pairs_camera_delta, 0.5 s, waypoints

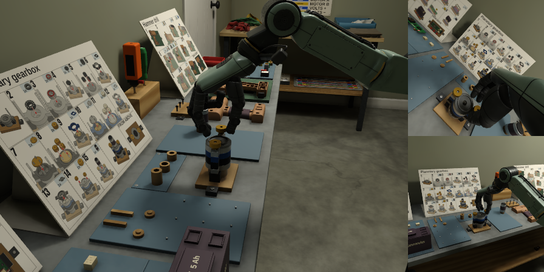R 29 -20 830, 1 91 42, -100 -1 4, 32, tips 15 28 149, 31 79 150, 8 78 149, -13 49 79. Camera 437, 0 -91 -42

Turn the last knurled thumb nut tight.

position x=+4 y=-16 z=+34 rotation rx=+0.0 ry=+0.0 rz=+0.3 grip=-6 thumb thumb_x=+5 thumb_y=+7 thumb_z=-1 index index_x=+0 index_y=+0 index_z=+0 middle middle_x=-1 middle_y=-1 middle_z=+0 ring ring_x=+0 ring_y=+0 ring_z=+0
